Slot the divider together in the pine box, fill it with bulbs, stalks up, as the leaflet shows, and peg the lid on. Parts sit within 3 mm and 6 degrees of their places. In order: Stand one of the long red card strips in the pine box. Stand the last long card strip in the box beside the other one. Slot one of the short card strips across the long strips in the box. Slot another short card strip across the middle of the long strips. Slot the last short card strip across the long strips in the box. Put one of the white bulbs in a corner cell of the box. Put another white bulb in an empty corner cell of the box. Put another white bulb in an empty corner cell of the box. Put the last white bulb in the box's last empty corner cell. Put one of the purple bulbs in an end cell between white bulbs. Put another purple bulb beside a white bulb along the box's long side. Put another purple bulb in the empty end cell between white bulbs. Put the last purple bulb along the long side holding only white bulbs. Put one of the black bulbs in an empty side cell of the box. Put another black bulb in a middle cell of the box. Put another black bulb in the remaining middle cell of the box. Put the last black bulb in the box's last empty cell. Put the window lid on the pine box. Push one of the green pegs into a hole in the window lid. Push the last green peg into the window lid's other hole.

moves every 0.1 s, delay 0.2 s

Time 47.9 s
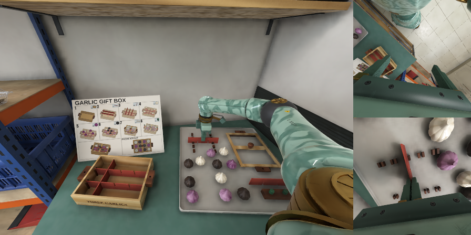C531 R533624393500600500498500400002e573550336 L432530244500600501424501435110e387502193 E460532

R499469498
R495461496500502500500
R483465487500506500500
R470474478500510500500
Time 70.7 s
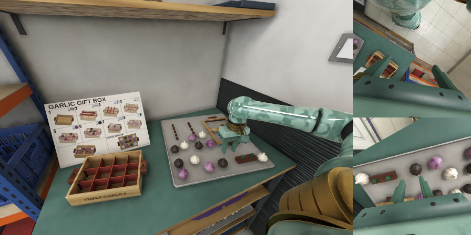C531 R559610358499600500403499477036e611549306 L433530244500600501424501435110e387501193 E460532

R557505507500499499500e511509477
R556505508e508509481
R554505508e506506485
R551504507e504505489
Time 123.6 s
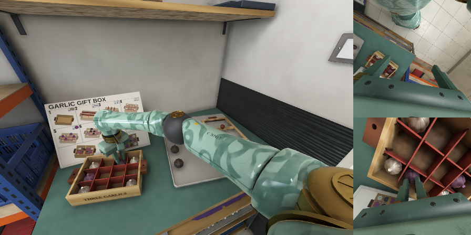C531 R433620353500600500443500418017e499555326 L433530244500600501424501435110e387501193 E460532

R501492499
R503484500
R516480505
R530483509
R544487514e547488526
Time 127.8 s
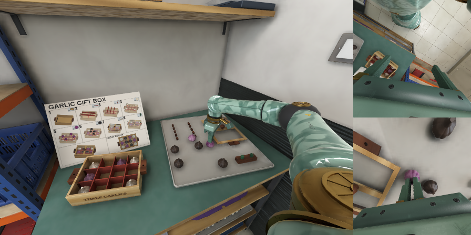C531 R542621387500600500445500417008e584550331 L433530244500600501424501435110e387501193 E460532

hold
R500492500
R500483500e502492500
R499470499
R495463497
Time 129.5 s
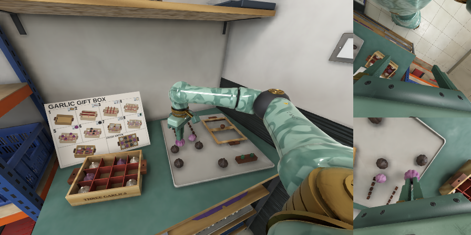C531 R495599364500600500444501417007e563543340 L433530244500600501424500435110e387501193 E460532

R452503476500501501500
R452503476
R452504476
R452505476
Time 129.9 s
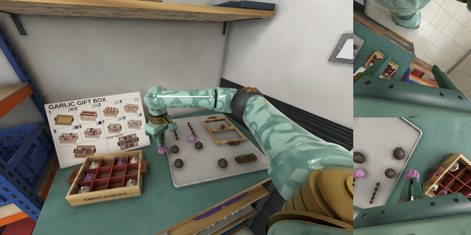C531 R475601354500600500443500418007e546543342 L433530244500600501424500435110e387501193 E460532

R454505477
R457505478
R467504483
R478503489
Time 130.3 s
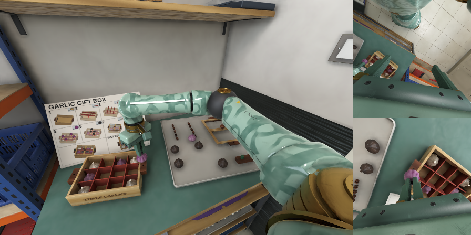C531 R456603344500600500443500418007e528544340 L433530244500600501424500435110e387501193 E460532

R490502495
R498503499
hold
R501501500
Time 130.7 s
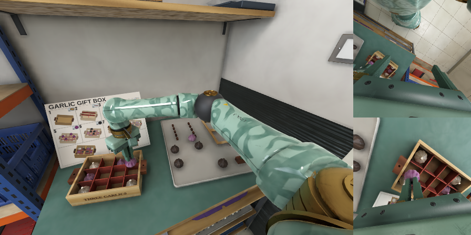C531 R449605342500600500443500418007e522545339 L433530244500600501424500435110e387501193 E460532

hold
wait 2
R500506499
R499514499
R500523499
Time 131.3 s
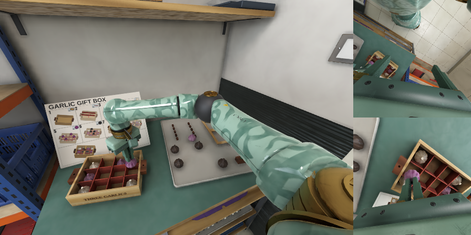C531 R450606342500600500443500418007e522545339 L432530244500600501424501435110e387501193 E460532

R500527499
R500525500
R501521500
R501515500
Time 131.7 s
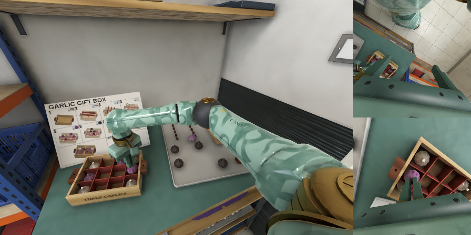C531 R449616341500600500443500418007e521551338 L432530244500600501424501435110e387501193 E460532

R500510499
hold
hold
R501500500
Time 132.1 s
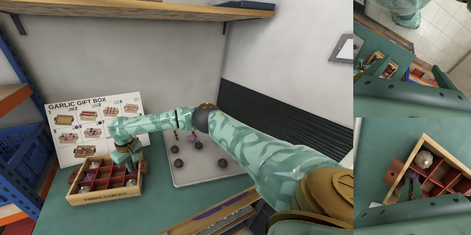C531 R449621341500600500443500418007e521554337 L432530244500600501424501435110e387501193 E460532

hold
hold
hold
R500500500500500500510
hold
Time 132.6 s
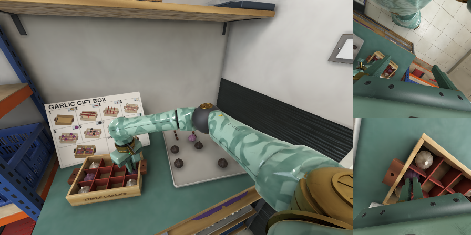C531 R449621341499600500443500418007e521554338 L432530244500600501424501435110e387502193 E460532

hold
hold
R500495499
R500487500
R505478503
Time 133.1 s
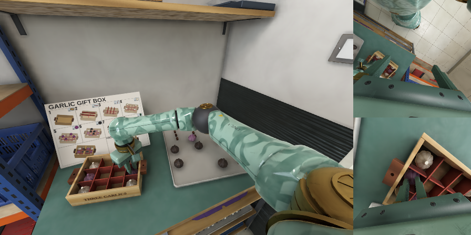C531 R449621341500600500443500418017e521554338 L433530244500600501424501435110e387501193 E460532

R512470509
R522472518
R533483527
R541493534
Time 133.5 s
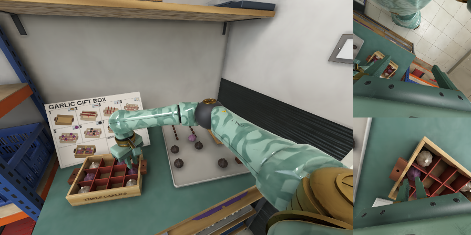C531 R452611344499600500443500418017e526548340 L433530244500600501424501435110e387501193 E460532

R544496536
R544497536500500499509
R544498535
R543499536500500500510
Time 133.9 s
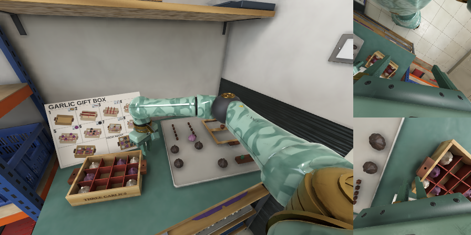C531 R469608358499600500443500418023e542547342 L432530244500600501424501435110e387502193 E460532

R543501536
R544503536
R543504535500499499500
R543506535
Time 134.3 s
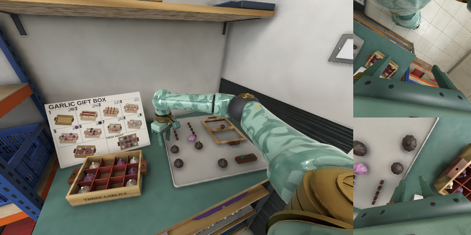C531 R487608373499600500443499418036e553548341 L432530244500600501424501435110e387502193 E460532

R543507535
R543508535
R542508534
R535507529
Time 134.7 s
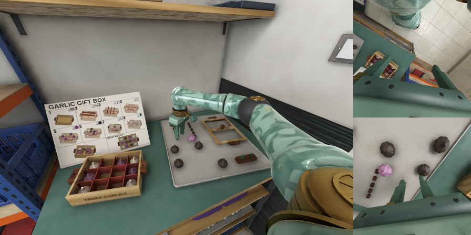C531 R505611388500600499444499417036e559550340 L432530244500600501424501435110e387502193 E460532

R524505520
R513502511
R505502504
R501501501
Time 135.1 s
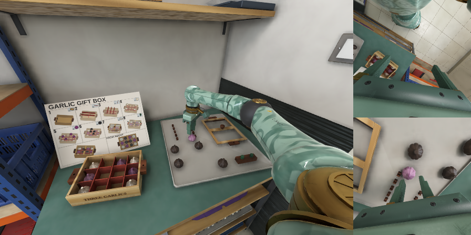C531 R518614399500600499444499417036e559552340 L432530244500600501424501435110e387501193 E460532

hold
hold
hold
hold
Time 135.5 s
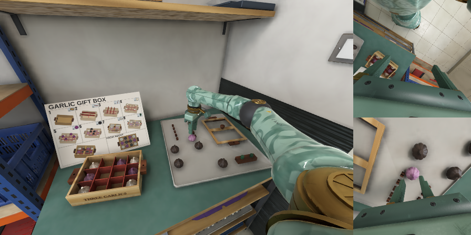C531 R518614400500600500444500417036e559552340 L432530244500600501424501435110e387501193 E460532

R499505499500499500488
R499510498e500501500
R499513499e498502500
R500511500
R500508499
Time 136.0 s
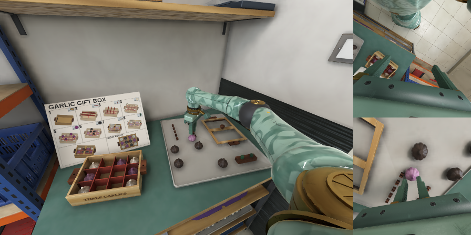C531 R518617399500600500445500417024e559552340 L433530244500600501424501435110e387501193 E460532

R501505499
hold
hold
hold
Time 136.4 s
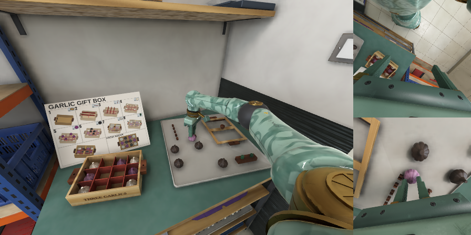C531 R518620400500600500445500417024e558554340 L433530244500600501424501435110e387501193 E460532

R500499500500500500476
hold
hold
hold
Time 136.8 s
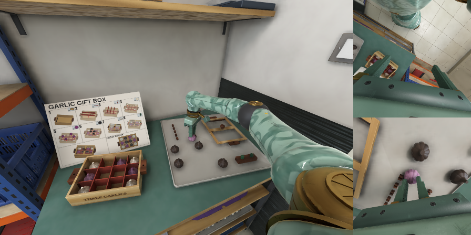C531 R518620400500600500445500417008e558554340 L433530244500600501424501435110e387501193 E460532

hold
hold
R500491499
R500481499
R498468498
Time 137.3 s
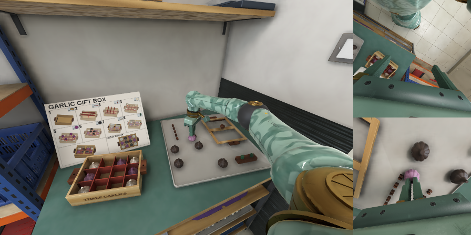C531 R518619399500600500445500417007e558553340 L433530244500600501424501435110e387501193 E460532

R494462494
R481466484500501500500
R469476475
R460486468
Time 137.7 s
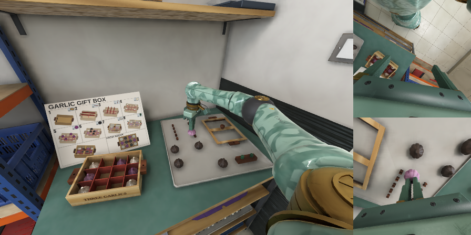C531 R514606397500600500444500417007e561548340 L433530244500600501424500435110e387501193 E460532

R456492465
R455494464
R455494463e482492503
R456494463
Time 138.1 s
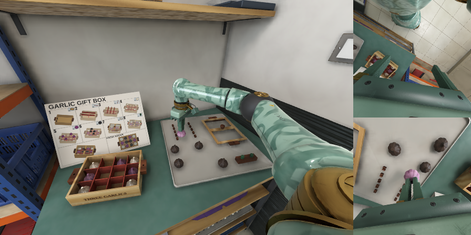C531 R497601383500600500444500417007e557546341 L433530244500600501424500435110e387501193 E460532

R456494463
R456496464
R456497464
R456499464
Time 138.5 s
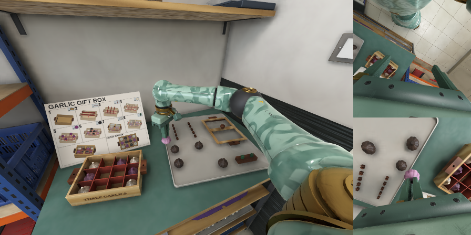C531 R479599367500600500444500417007e547543342 L433530244500600501424500435110e387501193 E460532

R456500464500501500500
R456501464
R456501464
R456503464
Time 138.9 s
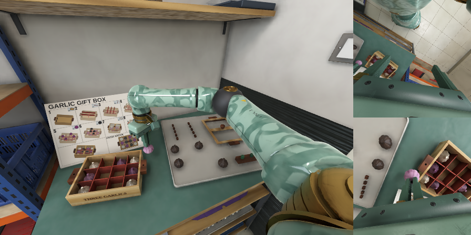C531 R461599352501600500443500418007e532542341 L433530244500600501424500435110e387501193 E460532

R457504464
R457504464
R457504465
R457505465
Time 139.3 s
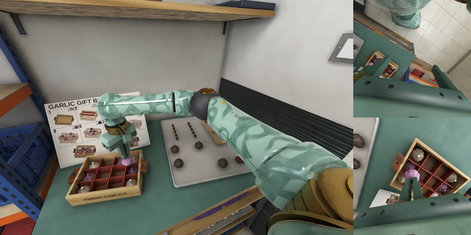C531 R442601337501600500443500418007e514542336 L433530244500600501424500435110e387501193 E460532

R460505467
R469503474
R480501483
R491502493
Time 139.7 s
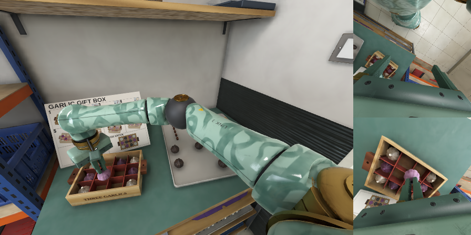C531 R426603324501600500443500418007e498544327 L433530244500600501424500435110e387501193 E460532

R497503498
R500502500
hold
R501500500
